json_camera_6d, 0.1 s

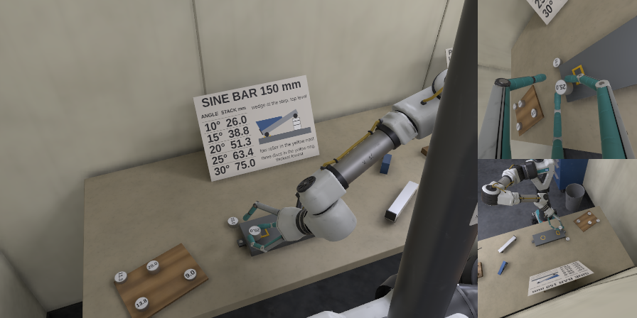R 40 193 1005, -56 23 80, 54 83 14, 43, tips 0 -34 199, 22 12 200, -21 13 200. Camera 853, -6 -78 -62
{"arm": {"position": [0.040, 0.193, 1.005], "rotation": [0.631, -0.510, 0.585, 0.540, 0.830, 0.140], "gripper": 0.043, "thumb": [0.000, -0.034, 0.199], "index": [0.022, 0.012, 0.200], "middle": [-0.021, 0.013, 0.200]}}

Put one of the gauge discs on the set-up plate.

{"arm": {"position": [0.109, 0.170, 1.029], "rotation": [0.700, -0.475, 0.534, 0.503, 0.858, 0.105], "gripper": 0.027, "thumb": [0.000, -0.034, 0.200], "index": [0.013, 0.009, 0.198], "middle": [-0.012, 0.010, 0.198]}}
